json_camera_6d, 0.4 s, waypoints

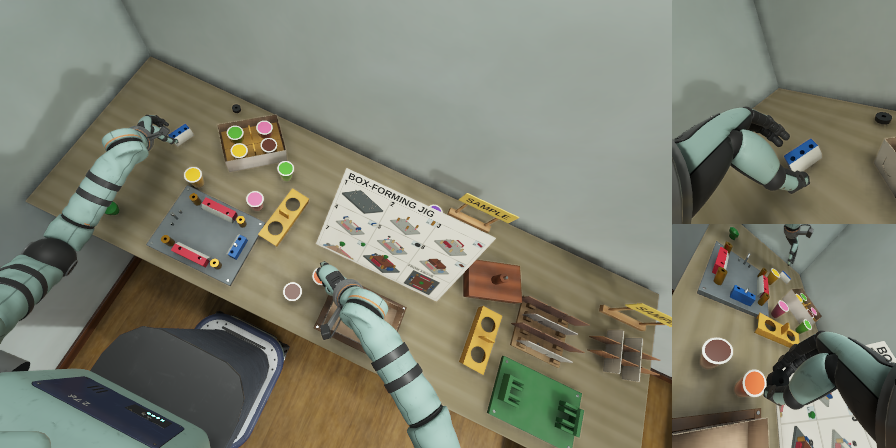R -24 141 806, -11 30 95, -47 -86 22, 19, tips 13 21 104, 18 52 106, 3 54 105. L -471 -258 938, 31 0 95, 59 79 -19, 47, tips 12 -9 104, 18 -69 105, 3 -69 105. Base. Camera 964, 11 -30 -95
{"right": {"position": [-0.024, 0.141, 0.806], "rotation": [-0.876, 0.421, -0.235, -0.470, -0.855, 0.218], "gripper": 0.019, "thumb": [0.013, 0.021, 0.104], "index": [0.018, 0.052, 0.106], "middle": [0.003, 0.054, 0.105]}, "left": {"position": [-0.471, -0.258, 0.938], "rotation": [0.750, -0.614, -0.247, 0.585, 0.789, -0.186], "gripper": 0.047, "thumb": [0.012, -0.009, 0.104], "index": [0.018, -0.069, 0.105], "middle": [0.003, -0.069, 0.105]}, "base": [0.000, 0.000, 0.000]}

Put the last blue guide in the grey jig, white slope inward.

{"right": {"position": [-0.024, 0.141, 0.806], "rotation": [-0.876, 0.421, -0.235, -0.470, -0.855, 0.219], "gripper": 0.004, "thumb": [0.015, 0.032, 0.102], "index": [0.017, 0.044, 0.102], "middle": [0.003, 0.051, 0.104]}, "left": {"position": [-0.496, -0.266, 0.985], "rotation": [0.636, -0.683, -0.358, 0.682, 0.715, -0.152], "gripper": 0.042, "thumb": [0.013, -0.011, 0.104], "index": [0.018, -0.067, 0.105], "middle": [0.003, -0.068, 0.105]}, "base": [0.000, 0.000, 0.000]}
